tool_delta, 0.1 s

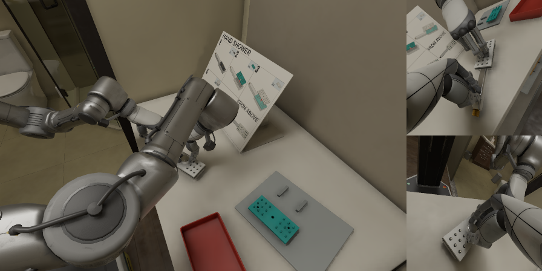R -84 516 417, 0 100 1, -96 -1 27, 20, tips 16 32 134, 26 69 135, 6 68 135, -11 46 60. L -196 532 502, 0 100 0, -100 0 4, 3, tips 17 -40 134, 25 -59 136, 7 -60 135, -11 -43 71. Base. Camera 565, -4 71 71, 100 5 0

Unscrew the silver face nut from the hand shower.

R500500500500500497499t500502500i500501500m500501500r500499501 L499501509500500500499t500499500i501498500m500500500r500500500 B500500500
